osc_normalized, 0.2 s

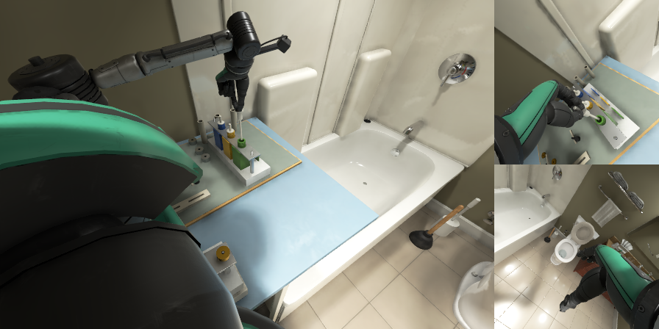R 423 -420 512, 0 0 -100, 100 0 0, 96, tips 15 -12 123, 21 106 124, 4 106 125, -13 107 122, -28 104 102. L 404 506 279, 0 0 -100, -34 -94 0, 0, tips 15 -40 124, 24 -53 126, 6 -54 126, -10 -41 60, -22 -41 54. Base. Head 50 42. Camera 68 64 558, 46 57 -69, 76 -65 -2

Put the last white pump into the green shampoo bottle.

[0.000, 0.000, 0.000, 0.000, 0.000, 0.000, -1.00, 0.000, 0.000, 0.000, 0.000, 0.000, 0.000, 0.000, 0.000, 0.000, 0.000, 0.000, 0.000, 0.000, 0.000, 0.000, 0.004, 0.001, -0.061, 0.000, 0.000, 0.000, 1.00, 0.000, 0.000, 0.000, 0.000, 0.000, 0.000, 0.000, 0.000, 0.000, 0.000, 0.000, 0.000, 0.000, 0.000, 0.000, 0.000, 0.000, 0.000, 0.000, 0.000]
